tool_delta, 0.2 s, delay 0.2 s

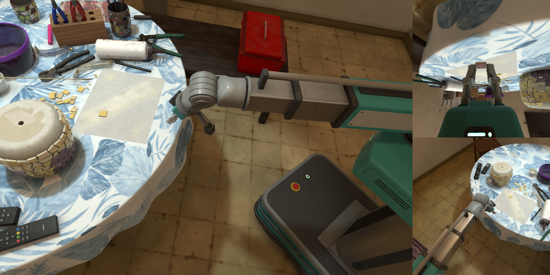R -30 638 482, -38 90 23, -52 0 -85, 19. Camera 707, 9 83 54, 99 -11 0

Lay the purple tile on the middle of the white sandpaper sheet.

R441502529499499499482
